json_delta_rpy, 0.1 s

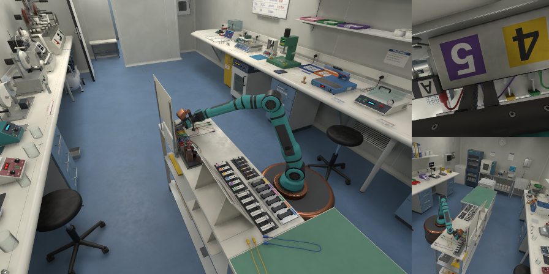R 858 -492 69, 97 7 -25, -7 100 1, 11. Camera 1104 882 981, -28 -76 -59, -94 35 -1

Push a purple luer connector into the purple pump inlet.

{"arm": {"position": {"x": 1.7, "y": 0.9, "z": 9.2}, "grip": 0.00}}
